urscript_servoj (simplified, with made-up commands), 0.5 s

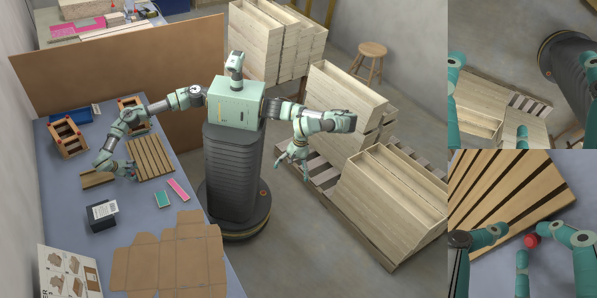R joints 79 59 -100 56 -118 133 154, 386 -491 29, -55 28 -79, 71 -35 -61, 41, tips 0 -28 147, 24 14 146, -25 14 147. L joints 128 65 -99 112 -117 137 -78, 382 353 320, 0 0 -100, 24 -97 0, 142, tips 0 82 147, 71 -41 147, -71 -41 147. Torso joints 309. Base. Camera 1419 308 1444, -67 -18 -72, -26 97 0
right: servoj([1.3748, 1.0244, -1.7410, 0.9807, -2.0623, 2.3289, 2.6847])
right: rq_move(182)
right: set_thumb([0.000, -0.028, 0.147])
right: set_index([0.024, 0.014, 0.146])
right: set_middle([-0.025, 0.014, 0.147])
left: servoj([2.2299, 1.1325, -1.7231, 1.9476, -2.0439, 2.3950, -1.3697])
left: rq_move(0)
left: set_thumb([0.000, 0.082, 0.147])
left: set_index([0.071, -0.041, 0.147])
left: set_middle([-0.071, -0.041, 0.147])
set_torso([0.309])
set_base([0.000, 0.000, 0.0000])

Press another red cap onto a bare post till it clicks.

right: servoj([1.3548, 1.0188, -1.7314, 0.9701, -2.0552, 2.3092, 2.6905])
right: rq_move(184)
right: set_thumb([0.000, -0.029, 0.146])
right: set_index([0.020, 0.012, 0.146])
set_base([0.000, 0.000, 0.0001])
